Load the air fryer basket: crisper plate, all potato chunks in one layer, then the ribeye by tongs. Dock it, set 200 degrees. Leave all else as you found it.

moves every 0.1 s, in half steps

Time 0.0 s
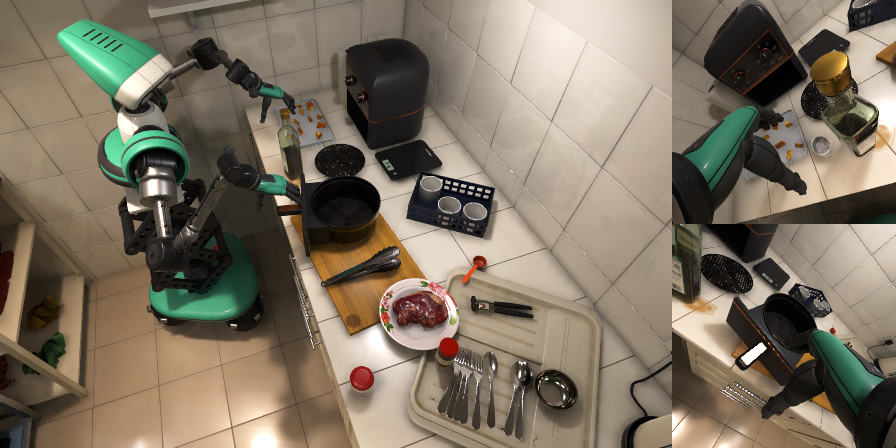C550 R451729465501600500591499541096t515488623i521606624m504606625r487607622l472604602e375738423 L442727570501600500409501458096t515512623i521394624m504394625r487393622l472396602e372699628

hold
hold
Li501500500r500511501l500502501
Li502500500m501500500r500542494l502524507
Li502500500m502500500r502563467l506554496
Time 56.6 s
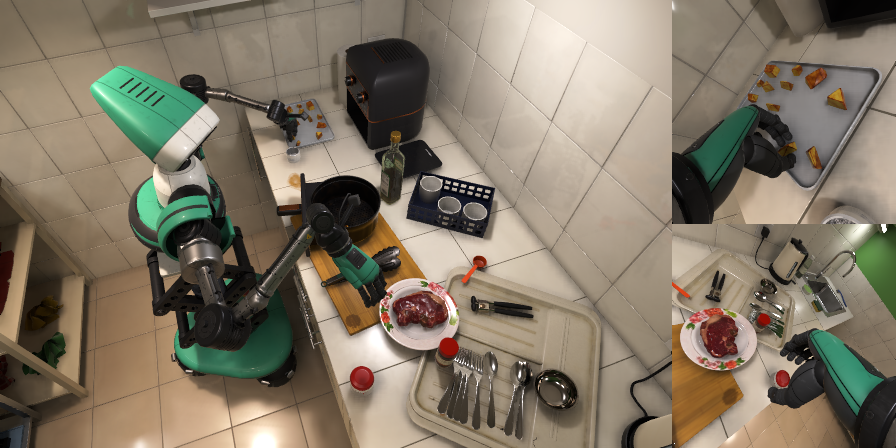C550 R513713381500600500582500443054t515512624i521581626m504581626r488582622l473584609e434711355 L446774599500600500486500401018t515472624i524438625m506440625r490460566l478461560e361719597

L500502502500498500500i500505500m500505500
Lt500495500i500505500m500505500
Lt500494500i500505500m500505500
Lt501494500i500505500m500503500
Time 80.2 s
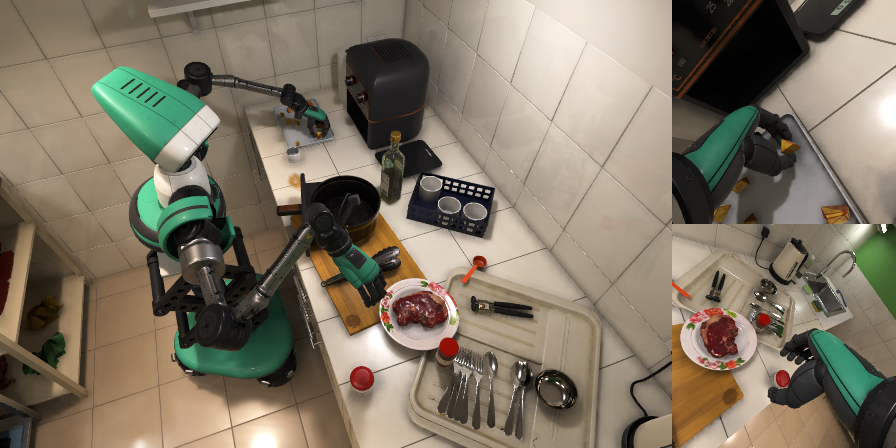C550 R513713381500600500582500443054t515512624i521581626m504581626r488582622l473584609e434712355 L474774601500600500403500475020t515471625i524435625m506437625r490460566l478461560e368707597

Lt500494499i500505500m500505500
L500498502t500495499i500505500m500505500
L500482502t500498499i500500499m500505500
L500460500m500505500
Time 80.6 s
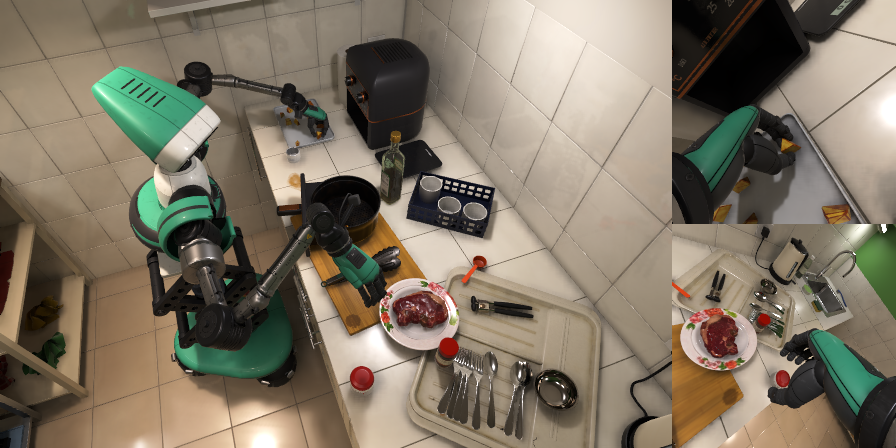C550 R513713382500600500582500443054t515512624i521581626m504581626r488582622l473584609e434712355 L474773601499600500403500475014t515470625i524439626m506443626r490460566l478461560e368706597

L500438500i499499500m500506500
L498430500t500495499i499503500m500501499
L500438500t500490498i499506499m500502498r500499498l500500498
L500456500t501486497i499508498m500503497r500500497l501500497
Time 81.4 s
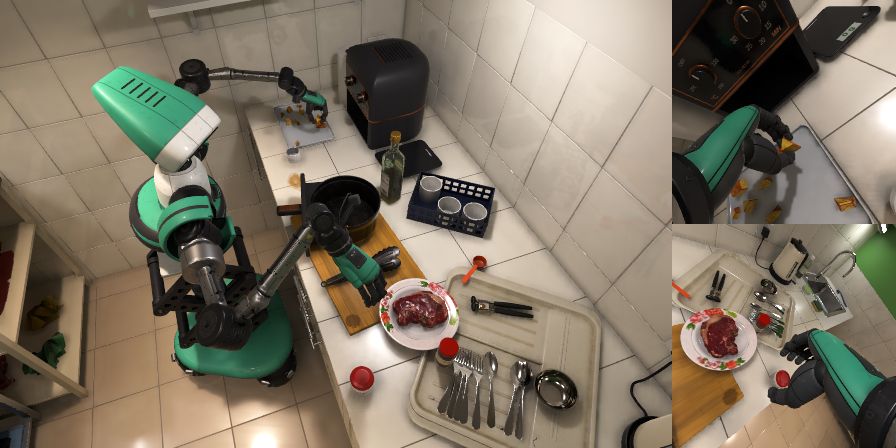C550 R513713382500600500582500443054t515512624i521581626m504581626r488582622l473584609e434712355 L474757601500600500403500475011t515468625i524438626m507445625r490460561l479460555e366704597

L500496500m499503499r500500497l500500498
L500476500
L500452496t500492498r500499498l500499498
L502432480500504500500e502478496
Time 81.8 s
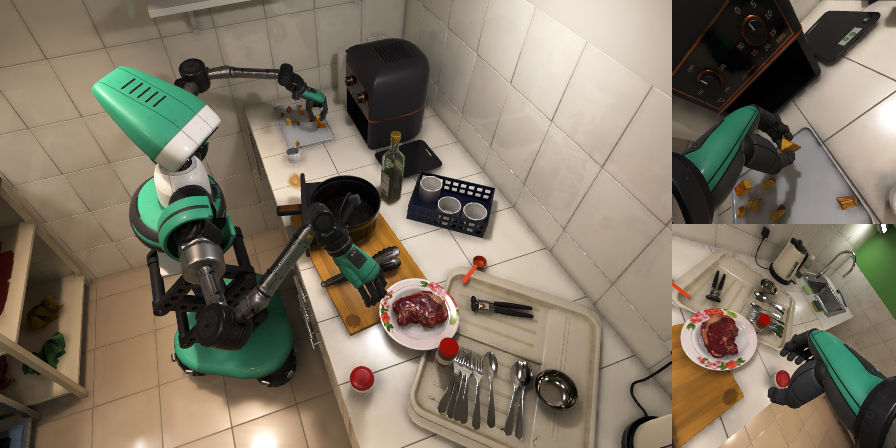C550 R513713382500600500582500443054t515512624i521581626m504581626r488582622l473584609e434712355 L474752601500600500403500475011t515468625i524438625m506446625r490460558l479459553e366703597

L505424457498508498500e508474495
L510442429496512498500r499499499l500499499e510478495
L512470405496516498500e516482495
L513490393496518496500e522486494
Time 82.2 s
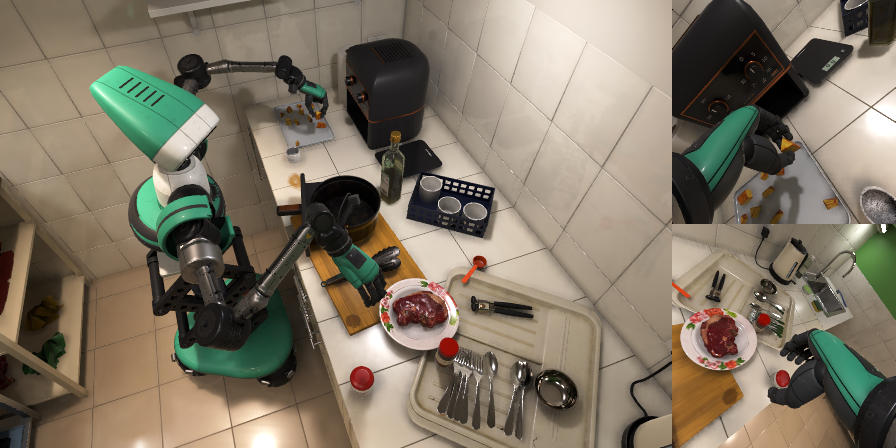C550 R513713381500600500582500442054t515512624i521581626m504581626r488582622l473584609e434712355 L476740587501600498401501483011t515468625i524438625m506446625r490458557l478458552e368698596

L515492388494520496500m500502499r500499499
L515494390494520496500
L513496391494518496500r500499499
L513494389494518496500e537484489
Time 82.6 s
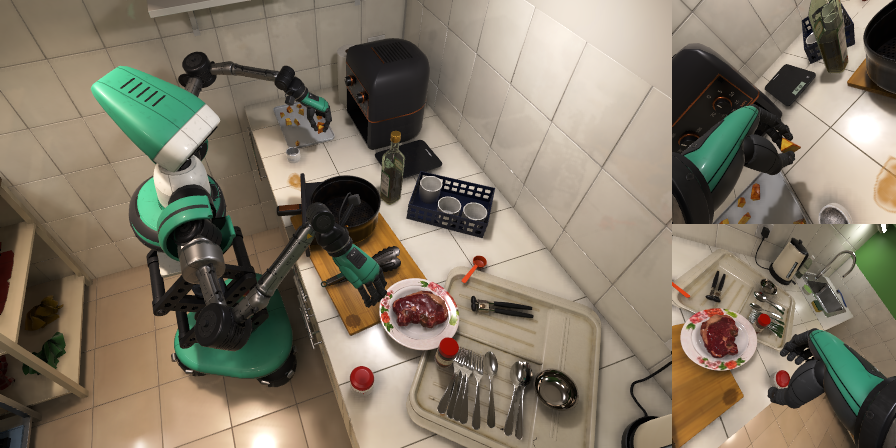C550 R513713382500600500582500443054t515512624i521581626m504581626r488582622l473584609e434712355 L480739564503600494400503497011t515468625i524438625m506446625r490458556l478458552e374696594

L515494388494520496500e543478485
L515494390496520496500t501491497e545478482
L513496391494518496500e547480480
L513496391494518496500t500492498e550484478
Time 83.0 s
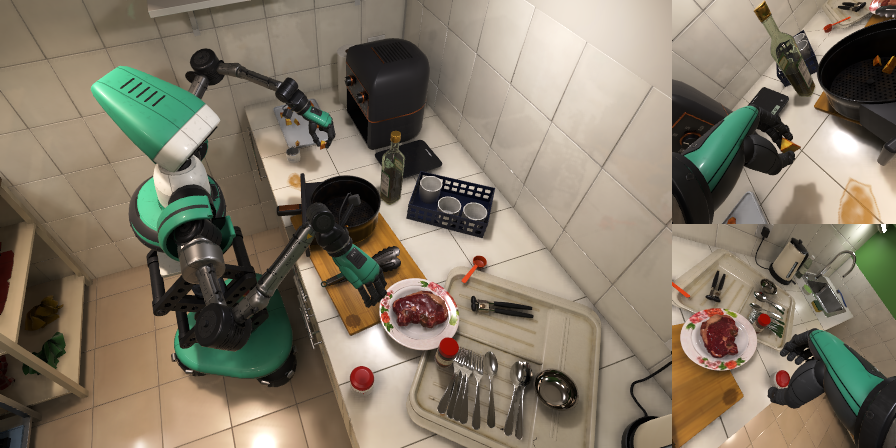C550 R513713382500600500582500443054t515512624i521581626m504581626r488582622l473584609e434712355 L483738543504600491401505510011t515468624i524438625m506446625r490457556l478458551e383691591

L513494391494518496500e552482474
L515496390494520494500t501491498i499507498e558484467
L515494390494520494500t501489497m500503498
L515494390494518496500t501488497l500500499
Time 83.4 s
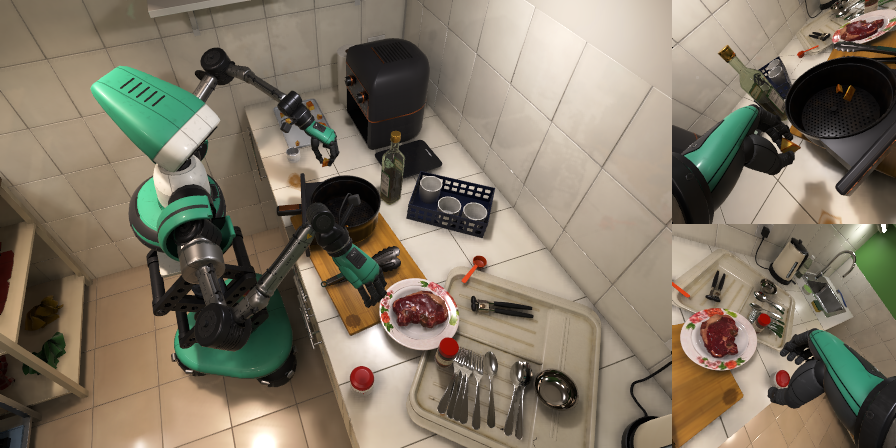C550 R513713382500600500582500443054t515512624i521581626m504581626r488582622l473584609e434712355 L486737519506599486403509523011t514468624i524439625m506446625r490457556l478458551e395688584

L515494390494518496500t501490497
L513496391496518496500t501489497i498507498e558492453
L513494391494518494500e556490447
L515494390494518494500e556494443
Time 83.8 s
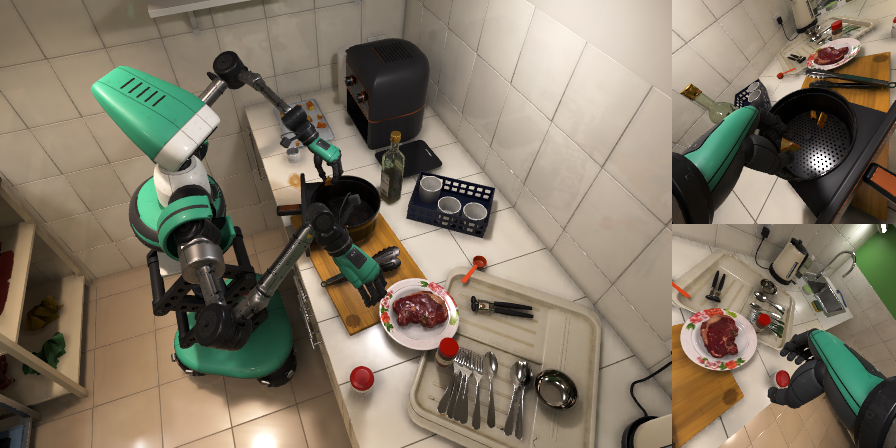C550 R513713382500600500582500443054t515512624i521581626m504581626r488582622l473584609e434712355 L490736493506598482408512537010t514467624i524438626m506445625r490457556l478458551e408686574

L515498392494520496500e556502441
L514516401496518496500
L511540415496514496500
L506566447496508496500
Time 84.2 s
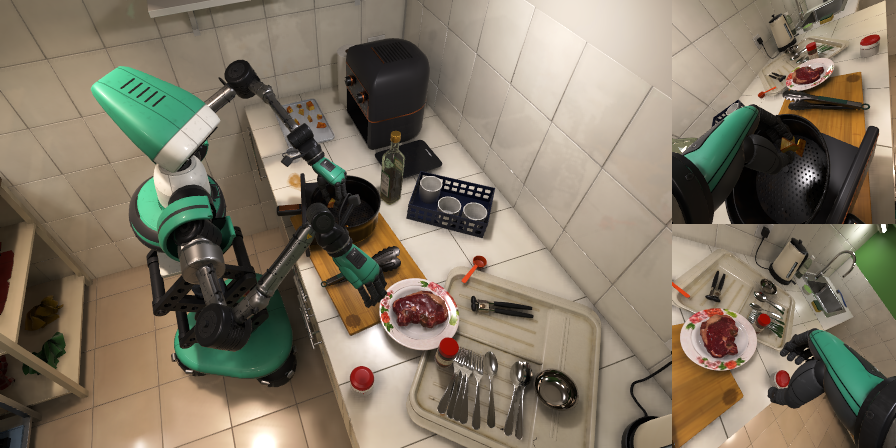C550 R513713381500600500582500443054t515512624i521581626m504581626r488582622l473584609e434712355 L493739471505597478414515548010t514467624i524438626m506445625r490457556l478458551e420688562

L502584478e521528486
L500590498498502498500e516530495
L498586502t501490497m500503499e514532495
L498574502t501492498m501502500
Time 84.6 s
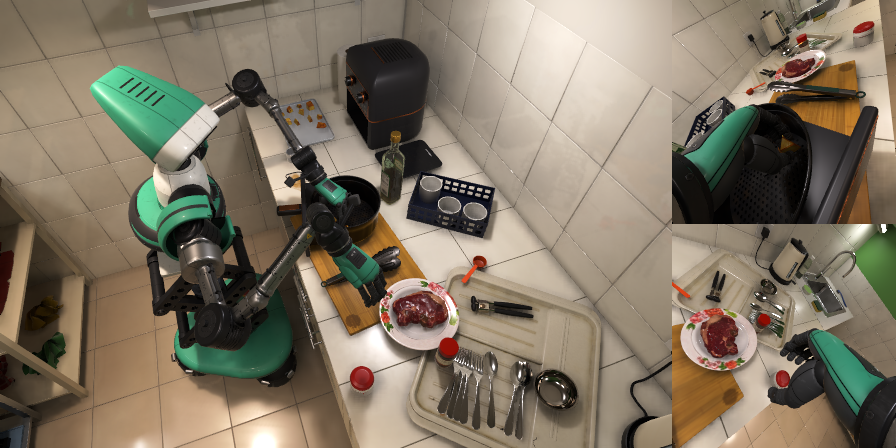C550 R513713382500600500582500443054t515512624i521581626m504581626r488582622l473584609e434712355 L493757468505597477415517550010t514467624i524438626m506445625r490457556l478458551e424694560

L500552500t501493498
L500526500
Ll501500501
Li498506498m500501499
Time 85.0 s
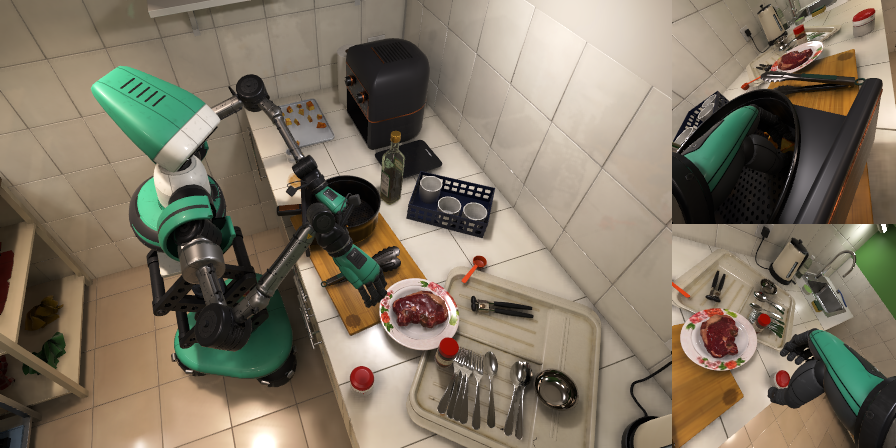C550 R513713382500600500582500443054t515512624i521581626m504581626r488582622l473584609e434712355 L494765468506597476415517550011t515468625i524439626m507446626r490457556l478458551e425698559

hold
hold
hold
Lt500496499i500503499m500501500
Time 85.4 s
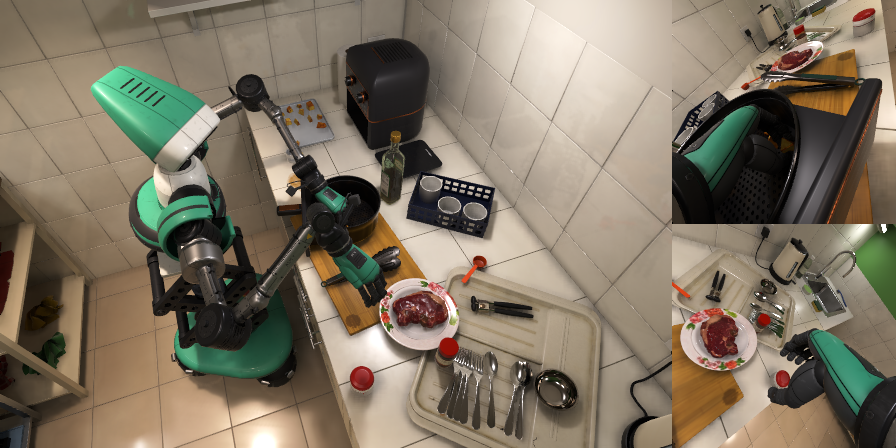C550 R513713382500600500582500443054t515512624i521581626m504581626r488582622l473584609e434712355 L493764468506597476415517550011t515468624i524438626m506445625r490457556l478458551e425698559

Lt500501500i500501500m500501500
Li500499500m500499500
Lt500502500i499498500m500498500
Lt500502500i500498500m500497500
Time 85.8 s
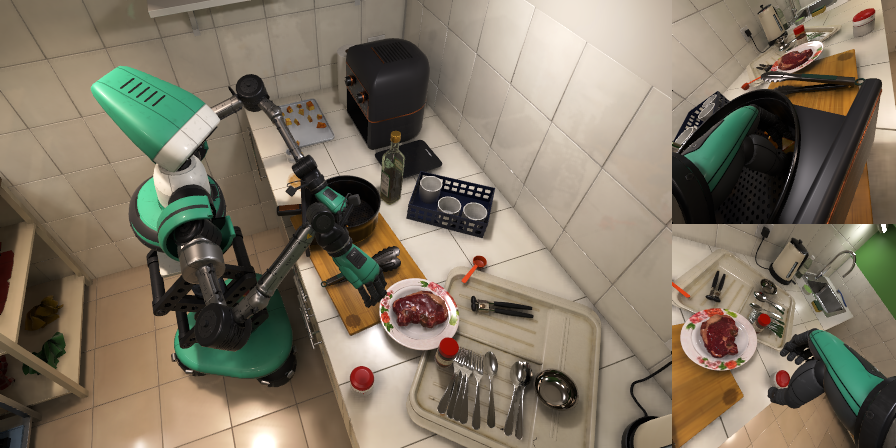C550 R513713382500600500582500443054t515512624i521581626m504581626r488582622l473584609e434712355 L493764468506597476415517550015t515470625i524436626m506444625r490457556l478458551e425698559

Lt500503500i500498500m500496500
Lt500507500i500492500m500485500r500501502l500502502
Lt500511500i500488500m500482500r500502506l500501502
Lt500509500i500491500r500500505l501502505
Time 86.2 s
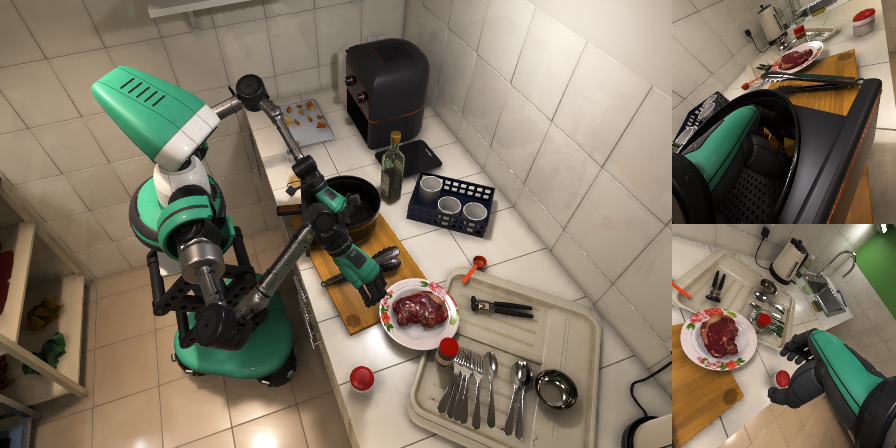C550 R513713382500600500582500443054t515512624i521581626m504581626r488582622l473584609e434712355 L493764468506597476415517550037t515479625i524426626m506428625r490459560l478459553e425698559

Li500497500r500501503l500500504
Lr500500502l500501502
Lr500500502l500500502
Lr500500502
Lr500500502
Lr500500502l501500501
hold
Lr500501501l500500501
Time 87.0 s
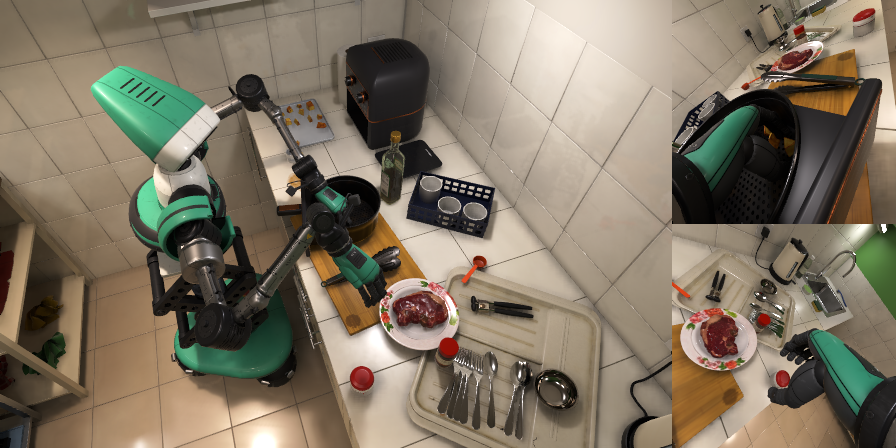C550 R513713382500600500582500443054t515512624i521581626m504581626r488582622l473584609e434712355 L493764468506597476415517550042t515482625i524425626m506425625r490459565l479460558e425698559

L500498500r500501501l500501501
L500486500
L500466500
L500442500e490470503
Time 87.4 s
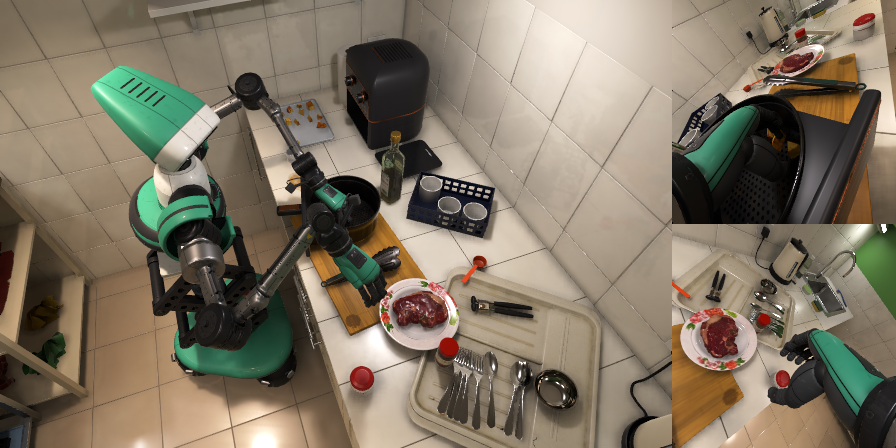C550 R513713382500600500582500443054t515512624i521581626m504581626r488582622l473584609e434712355 L494760468506597476415517550042t515482625i524425626m506425625r490460566l478461559e424697560

L500420500e486462501
L499406508500496500500e481460508
L498402522502492502500e475458512
L494420547502486504500e464458525
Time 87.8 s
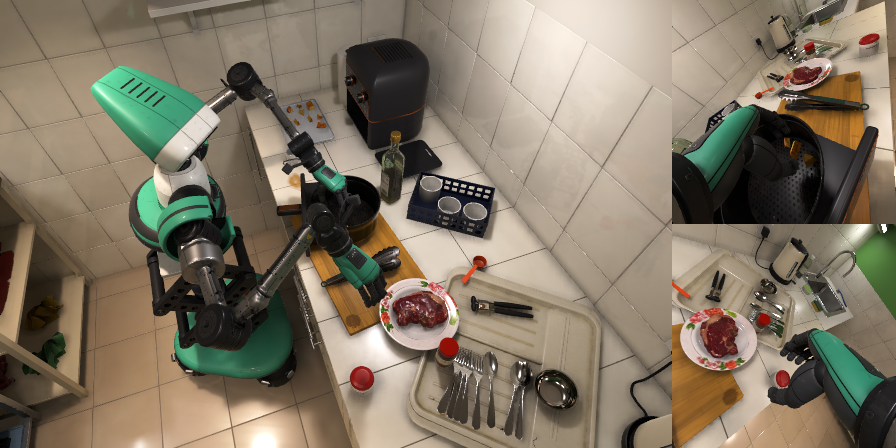C550 R513713381500600500582500443054t515512624i521581626m504581626r488582622l473584609e434712355 L493743470506597477414517547042t515482625i524425626m506425625r490460566l479461559e420688561

L490452577502476504500
L486482597502468504500
L486498605502464506500
L487504607502464506500e446488546
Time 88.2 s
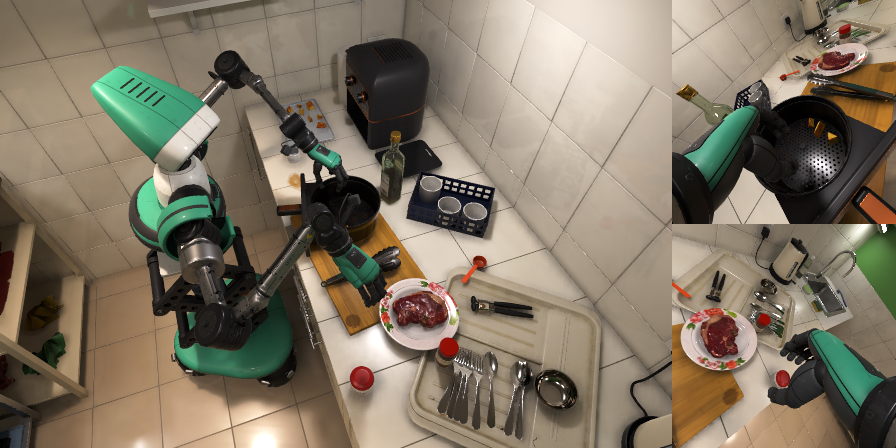C550 R513713382500600500582500443054t515512624i521581626m504581626r488582622l473584609e434712355 L490737492508598480404513525042t515482625i524425626m506425625r490460566l479461559e410683571

L486506605504464506500e445490543
L484504606504464506500e447494538
L484506606504464506500e449500536
L487506607504464506500e450500532
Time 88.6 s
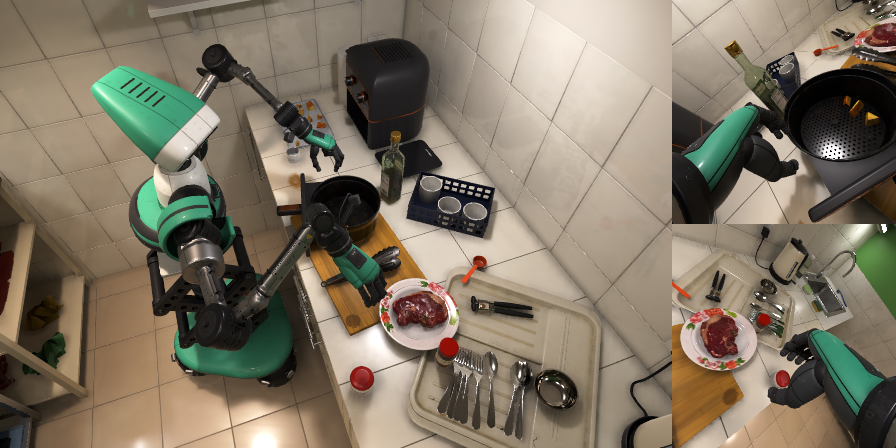C550 R513713381500600500582500443054t515512624i521581626m504581626r488582622l473584609e434712355 L487738514510598484400510499042t515482625i524425626m506425625r490460566l479461559e398682580

L487506607505464508500e454502528
L486504605504464506500e454506528
L486506605504466506500e458508523
L486506605504466506500
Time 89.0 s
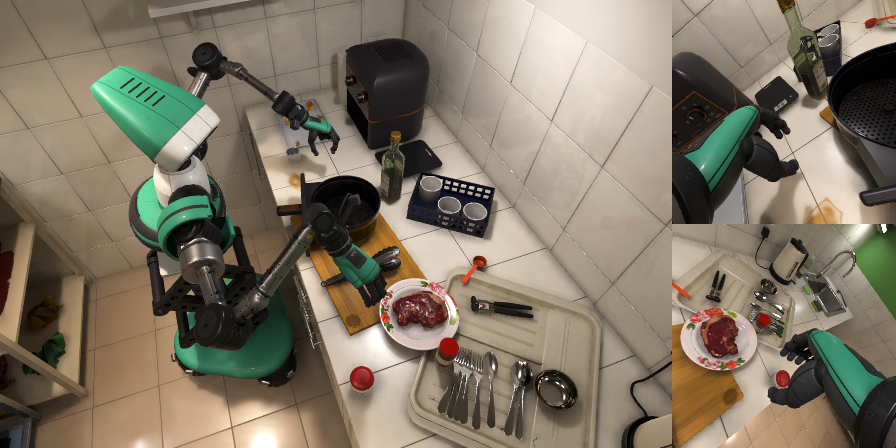C550 R513713382500600500582500443054t515512624i521581626m504581626r488582622l473584609e434712355 L484739537509599488404506474042t515482625i524425626m506425625r490460566l479461559e388683586

L486506605502464506500
L486506605502464506500
L489504607504464506500e471508512
L488504605504464506500e477504508
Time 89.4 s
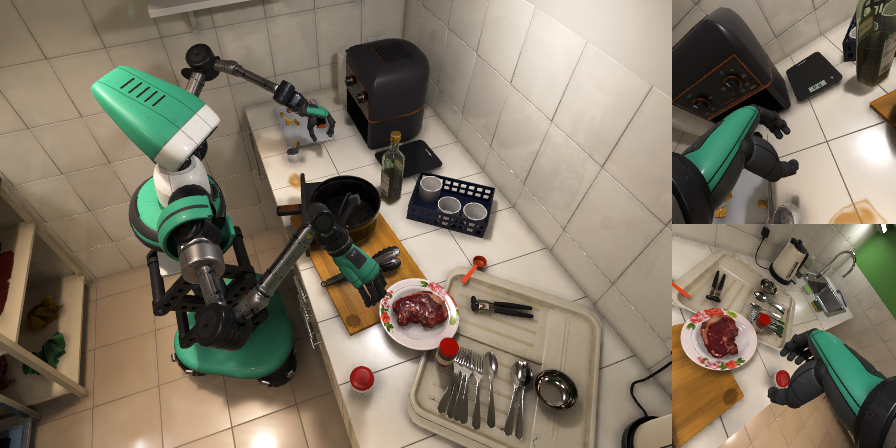C550 R513713382500600500582500443054t515512624i521581626m504581626r488582622l473584609e434712355 L481740559508599492413503450042t515482625i524425626m506425625r490460566l479461559e380686590

L486504605504464506500e479506508
L486506605504464506500e481508508
L486504605504464506500e489512507
L488504605504466506500e491522511
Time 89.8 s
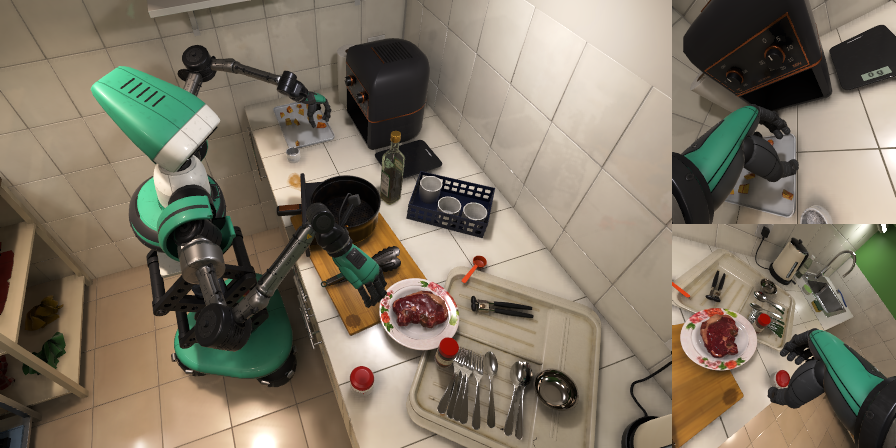C550 R513713382500600500582500443054t515512624i521581626m504581626r488582622l473584609e434712355 L478741579506600495427501431042t515482625i524425626m506425625r490460566l479461559e376688591

L488504605504466506500
L486504605504464506500
L486504603502464506500
L488512601504466504500
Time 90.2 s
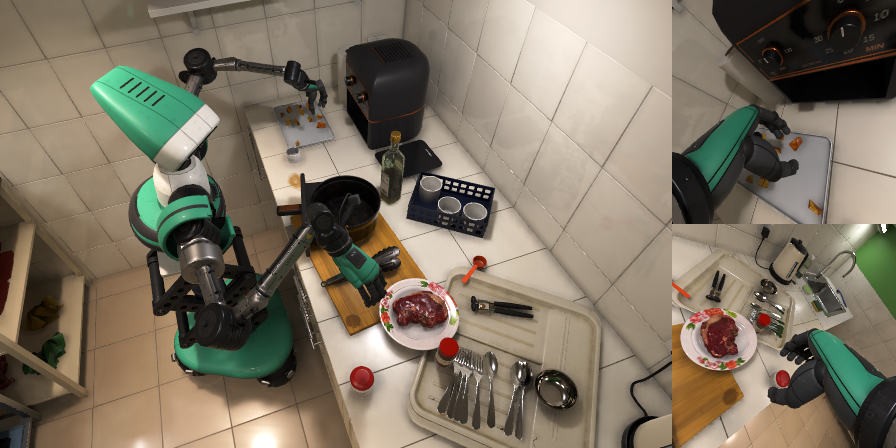C550 R513713382500600500582500443054t515512624i521581626m504581626r488582622l473584609e434711355 L474742605502600498450499413042t515482625i524425626m506425625r490460566l479461559e375692593

L490526599504468504500
L490546579502474504500
L494568547502484504500
L498572520502492502500
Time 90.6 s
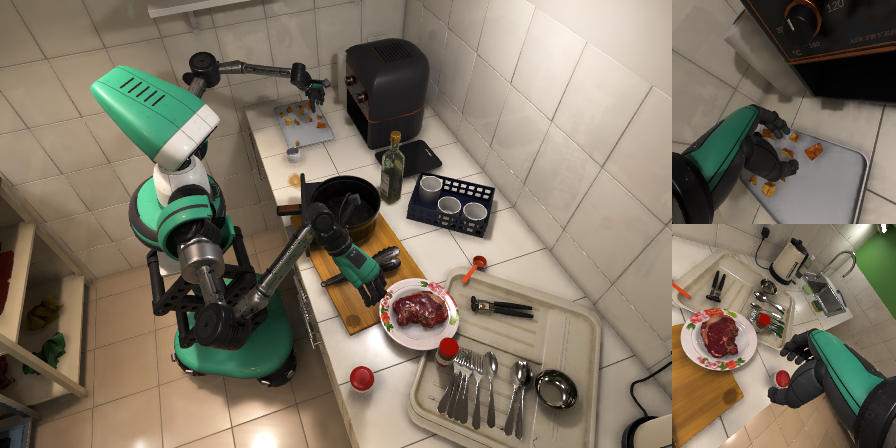C550 R513713382500600500582500443054t515512624i521581626m504581626r488582622l473584609e434711355 L472754619499600499465499407042t515482625i524425626m506425625r490460566l479461559e378696593

L498558506
L500536500
L500516498
hold
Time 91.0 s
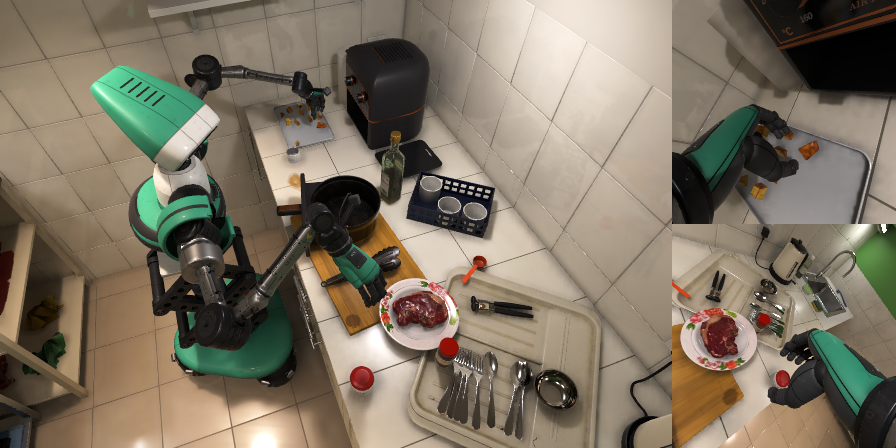C550 R513713382500600500582500443054t515512624i521581626m504581626r488582622l473584609e434711355 L472760619500600500465500406042t515482625i524425626m506425625r490460566l479461559e379699594

hold
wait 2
L506516498500494500500i500499500
L513536493500488500500
L513552493500486500500
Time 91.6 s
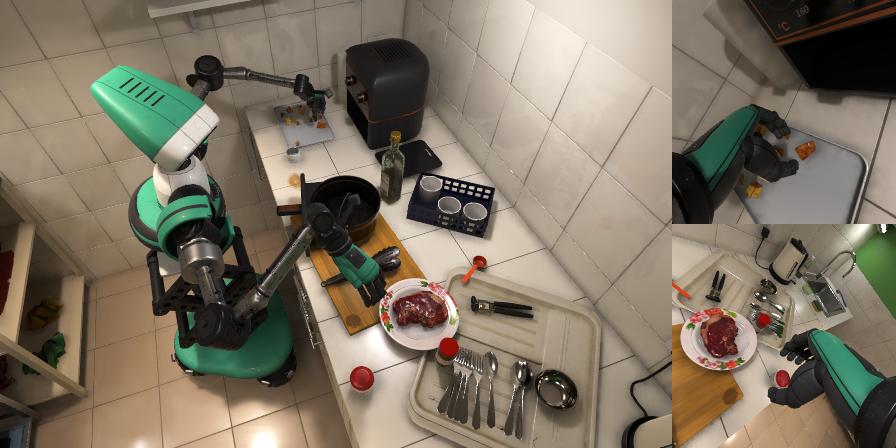C550 R513713382500600500582500443054t515512624i521581626m504581626r488582622l473584609e434711355 L474764618500600500469500405043t515482625i524424626m506425625r490460566l479461559e382699593

L510556495502490500500
L502548498e514528501
L498532498e502526504
L496516500
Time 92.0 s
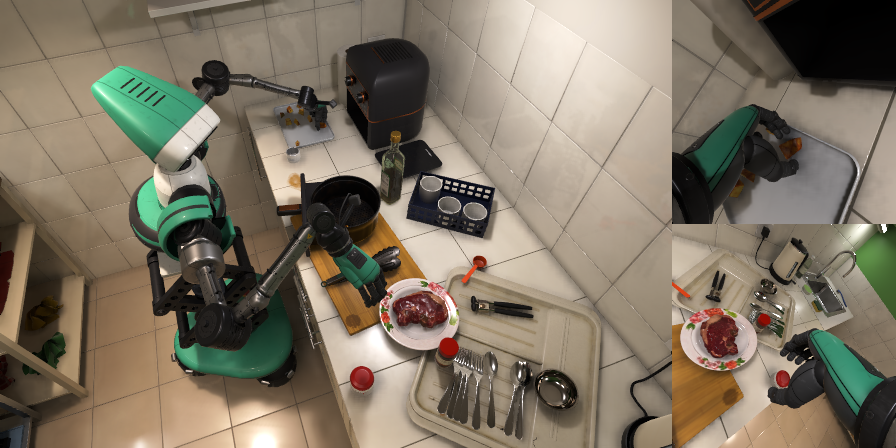C550 R513713382500600500582500443054t515512624i521581626m504581626r488582622l473584609e434712355 L475774618499600501473500404043t515482625i524424626m506425625r490460566l479461559e385704593

hold
L498504498498500500500
hold
Li500501499
Lt500497500i500504500m500503500
